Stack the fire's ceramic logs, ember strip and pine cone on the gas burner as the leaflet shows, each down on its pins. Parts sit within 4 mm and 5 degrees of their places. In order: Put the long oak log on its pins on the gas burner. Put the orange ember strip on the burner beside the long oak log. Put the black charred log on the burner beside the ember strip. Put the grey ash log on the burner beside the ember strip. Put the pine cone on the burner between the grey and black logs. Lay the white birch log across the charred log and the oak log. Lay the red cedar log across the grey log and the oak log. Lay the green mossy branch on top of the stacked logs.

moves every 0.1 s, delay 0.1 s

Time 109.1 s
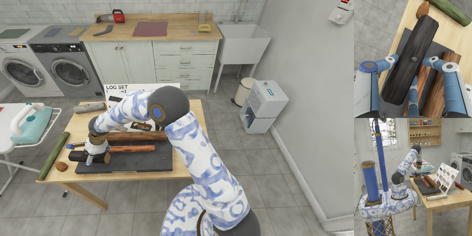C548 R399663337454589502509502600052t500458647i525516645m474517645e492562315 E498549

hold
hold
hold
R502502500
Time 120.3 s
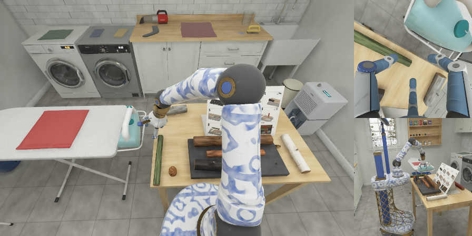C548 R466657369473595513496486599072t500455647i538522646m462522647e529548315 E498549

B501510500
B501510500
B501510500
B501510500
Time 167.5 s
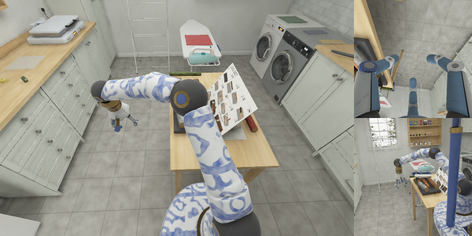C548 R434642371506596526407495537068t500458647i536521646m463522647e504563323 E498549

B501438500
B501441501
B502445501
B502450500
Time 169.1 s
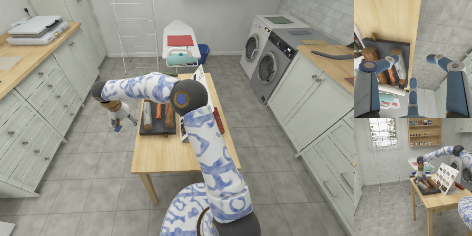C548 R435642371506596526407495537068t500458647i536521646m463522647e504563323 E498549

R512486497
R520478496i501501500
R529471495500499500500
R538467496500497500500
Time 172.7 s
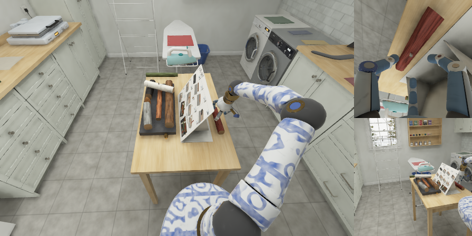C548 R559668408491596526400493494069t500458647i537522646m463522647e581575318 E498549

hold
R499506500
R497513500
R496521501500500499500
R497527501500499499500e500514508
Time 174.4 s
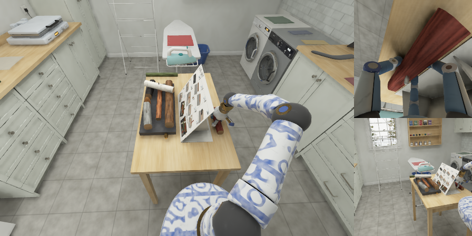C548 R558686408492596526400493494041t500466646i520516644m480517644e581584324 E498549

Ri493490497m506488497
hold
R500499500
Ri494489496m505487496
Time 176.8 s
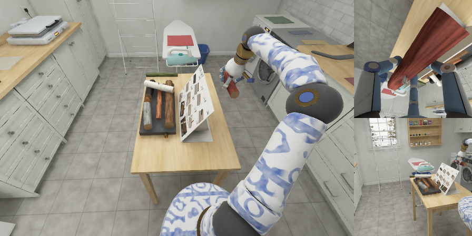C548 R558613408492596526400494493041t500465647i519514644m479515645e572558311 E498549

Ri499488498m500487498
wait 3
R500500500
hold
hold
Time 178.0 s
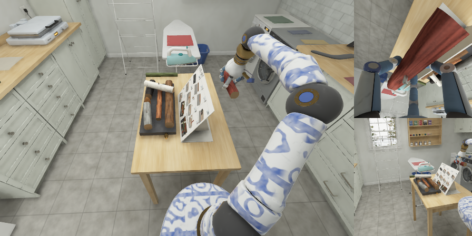C548 R558613408492596526400493493041t500465647i519514644m478515645e572558311 E498549

B497519492
B497524489
B496529487
B496534485
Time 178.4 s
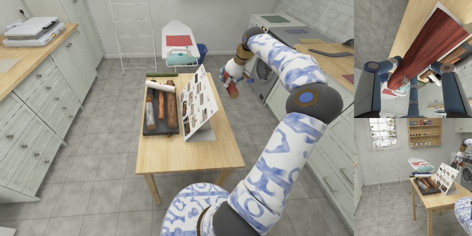C548 R558613408492596526400493493041t500465647i519514644m478515645e572558311 E498549

B495537484
B495540483
B495543481
B495547479
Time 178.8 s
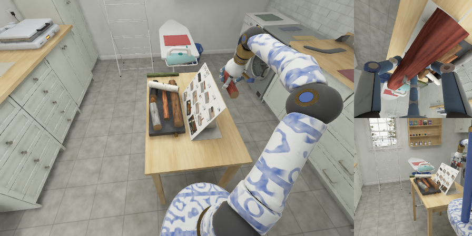C548 R558613408492596526400493493041t500465647i519514644m478515645e574558311 E498549

B494549479
B493551478
B493552477
B494553477
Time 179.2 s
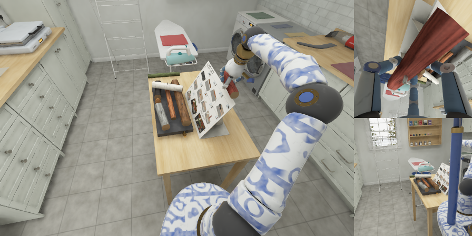C548 R558613408492596526400494493041t500465647i519514644m478515645e572558311 E498549

B494554477
B494555476
B493554477
B493553477
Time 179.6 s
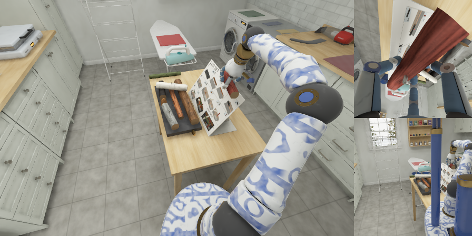C548 R558613408492596526400494493041t500465647i519514644m478515645e572558311 E498549

B494551478
B495549478
B494547479
B494544481
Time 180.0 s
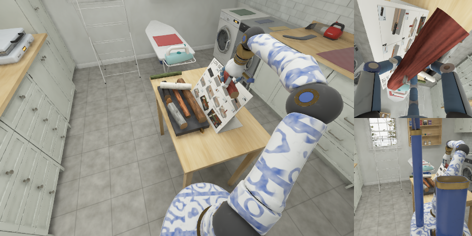C548 R558613408492596526400494493041t500465647i519514644m478515645e574558311 E498549

B495541483
B496538484
B496534485
B496530487
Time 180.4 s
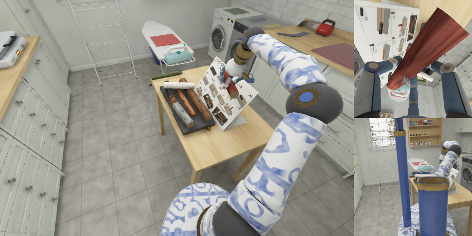C548 R558613408492596526400494493041t500465647i519514644m478515645e573558311 E498549

B496525489
B497520491
B498515493
B499511495
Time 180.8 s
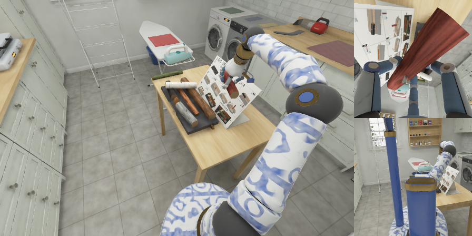C548 R558613408492596526400494493041t500465647i519514644m478515645e572558311 E498549

B499506498
B500503498
B501504496
B503510491
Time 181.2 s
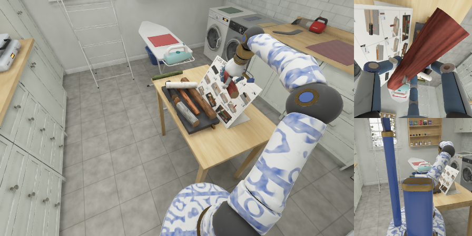C548 R558613408492596526400494493041t500465647i519514644m478515645e572558311 E498549

B504516487
B506521482
B507526477
B509531472
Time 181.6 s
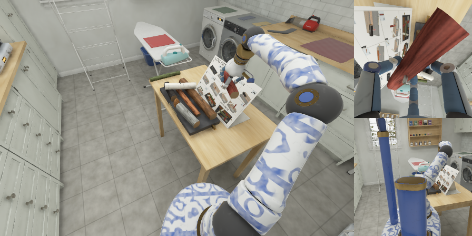C548 R558613408492596526400493493041t500465647i519514644m478515645e573558311 E498549

B510536469
B511541465
B513545461
B515548458
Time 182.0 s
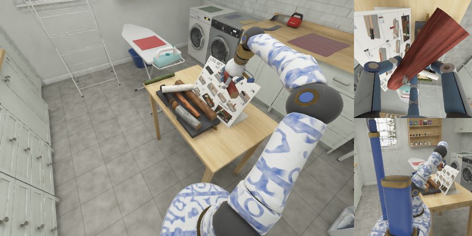C548 R558613408492596526400494493041t500465647i519514644m478515645e573558311 E498549

B516552455
B516556452
B517559449
B519561446
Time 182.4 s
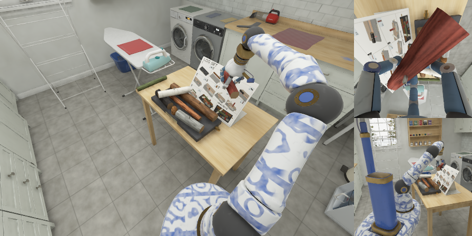C548 R558613408492596526400494493041t500465647i519514644m478515645e572558311 E498549

B520563444
B520565443
B520567442
B521567441
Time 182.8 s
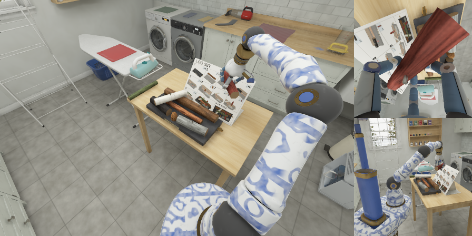C548 R558613408492596526400494493041t500465647i519514644m478515645e574558311 E498549

B522568440
B522568440
B521569439
B521569440
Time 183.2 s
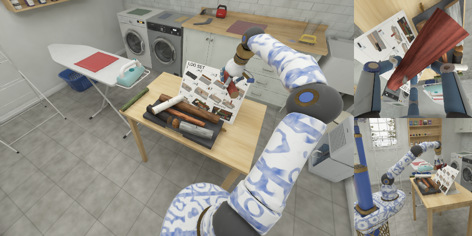C548 R558613408492596526400494493041t500465647i519514644m478515645e572558311 E498549

B520567442
B520565443
B520564444
B519562446
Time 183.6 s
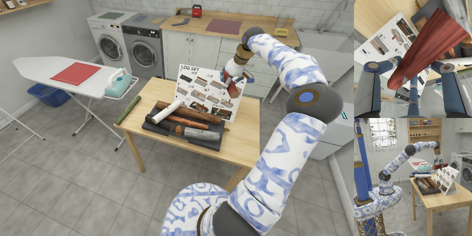C548 R558613408492596526400494493041t500465647i519514644m478515645e572558311 E498549

B518559448
B517555451
B516553454
B514549457
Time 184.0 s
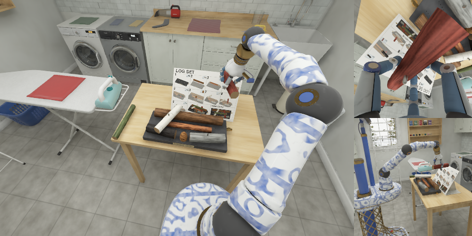C548 R558613408492596526400494493041t500465647i519514644m478515645e572558311 E498549

B513545461
B512541464
B510537468
B509532472
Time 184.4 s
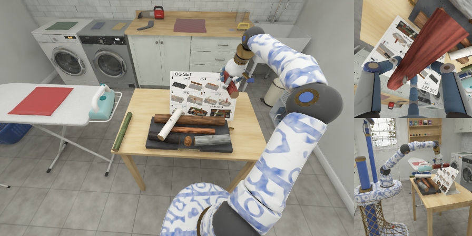C548 R558613408492596526400494493041t500465647i519514644m478515645e572558311 E498549

B507527477
B506521482
B505517486
B503512490
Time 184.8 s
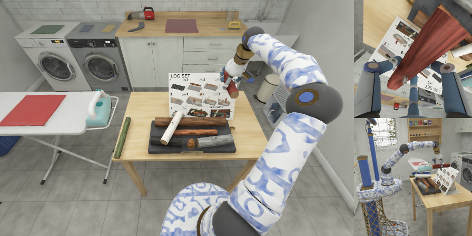C548 R558613408492596526400494493041t500465647i519514644m478515645e572558311 E498549

B501506494
hold
hold
hold
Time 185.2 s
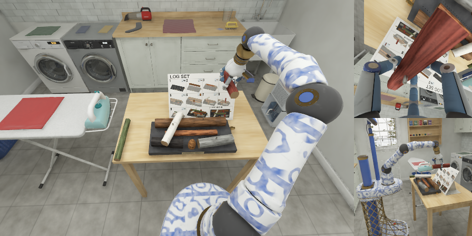C548 R558613408492596526400494493041t500465647i519514644m478515645e572558311 E498549

hold
hold
hold
R496501494500499500500
R492504486500498500500
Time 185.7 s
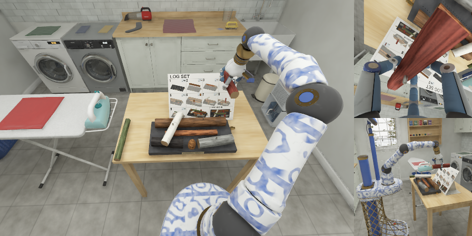C548 R557614407492596526400493493041t500465647i519514644m478515645e572557310 E498549

R488508477501496499500
R484513471501495499500
R480520465501493499500
R478526463501492499500
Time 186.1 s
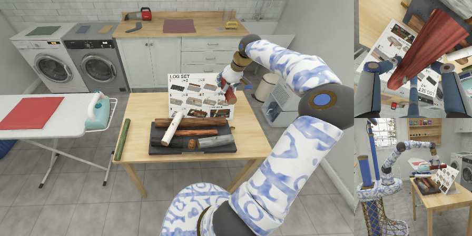C548 R552619397492596527401495487041t500465647i519514644m478515645e573550299 E498549

R479532463500491500500
R480538466500490500500e506496485
R484543472501490499500e507501493
R488545478501491499500
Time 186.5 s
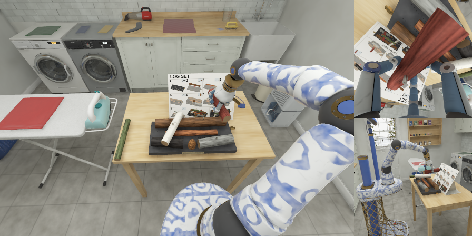C548 R543635382489596527404497473041t500465647i519514644m478515645e574548292 E498549

R491544485500493499500
R494538491500494499500
R497529496500496500500
R500518498500498500500
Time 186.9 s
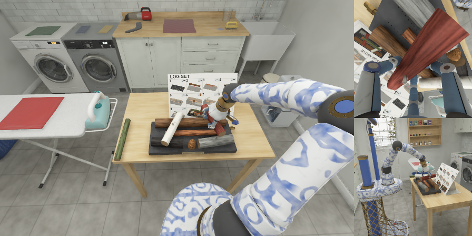C548 R539653376488596527407498463041t500465647i519514644m478515645e576551296 E498549

R501509499
hold
hold
hold
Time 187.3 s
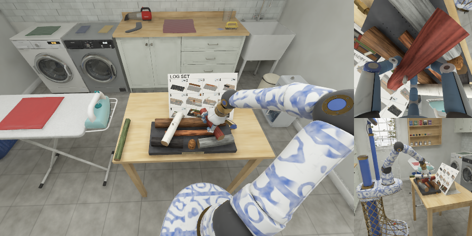C548 R539657376487596526407498462041t500465647i519514644m478515645e576552298 E498549

hold
R499503500500499499500
R498506500
R498507500500499500500
R499507500
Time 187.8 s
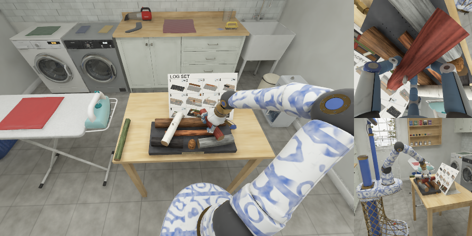C548 R539659376488596526408499461041t500465647i519514644m478515645e576552299 E498549

R500508500
R500507500
R500507499
R501506499
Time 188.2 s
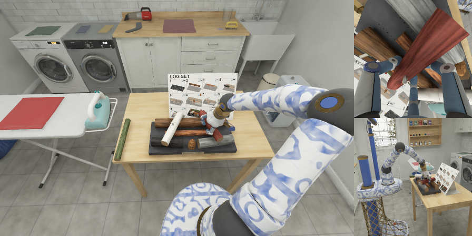C548 R539663376487596526408498461041t500465647i519514644m478515645e576554301 E498549

hold
R500500500
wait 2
Rt500516495i498495498m503494498
Rt500505499i500497500m500497500
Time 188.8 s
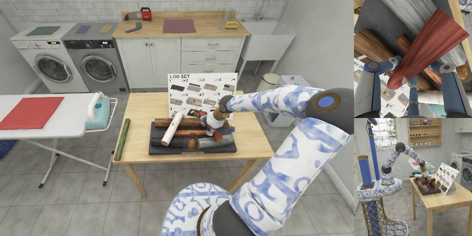C548 R539663376487596526408499461042t500464647i519515644m478516645e576554302 E498549

Rt500499500i501500500m499500500
Rt500498500i502500500m498500500
R500501500t500498500i502500500m498500500
Rt500498500i503501500m497501500
Rt500496500i508503501m492503501
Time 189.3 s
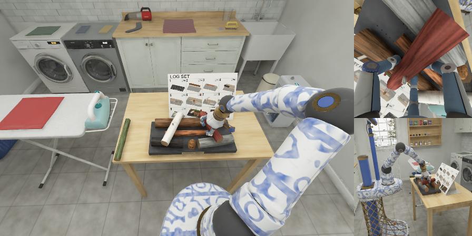C548 R539664376487596526408499461046t500461647i521516644m476517645e576554302 E498549

Rt500493499i513505501m489505501
Rt500496499i513504502m490504501
Rt500500499
Rt500502500
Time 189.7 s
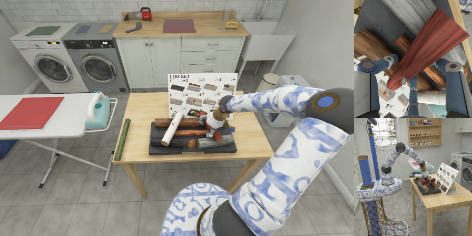C548 R539664376487596526408499461066t500456646i534520646m466521646e576554302 E498549

Ri502501500m498500500
hold
Ri501500500
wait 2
R500491500
R500482500t500503500i498499500m502499500
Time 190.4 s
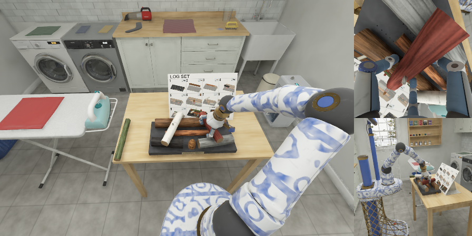C548 R539662376487596526408499461067t500458647i536521647m464521646e576553301 E498549

R500475500i497498500m503498500
R497471500t500507498i491495498m509495498
R487471500499501501500t500501500i499499500m501499500
R474474500498502501500t500506499i493496499m507496499
